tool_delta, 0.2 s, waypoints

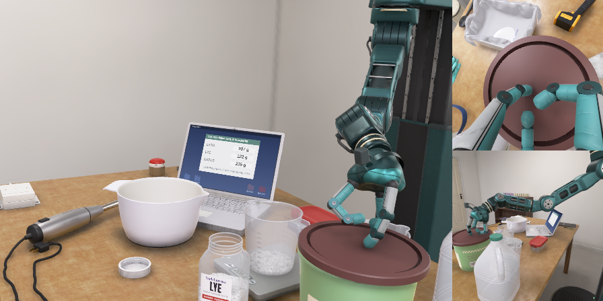R 256 319 749, -17 86 -49, -45 38 81, 10, tips 0 1 152, 17 10 112, -17 10 112. Camera 514, 1 22 97, 100 -4 0

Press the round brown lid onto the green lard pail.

R491511520498499500501t500499501i500500500m500500500
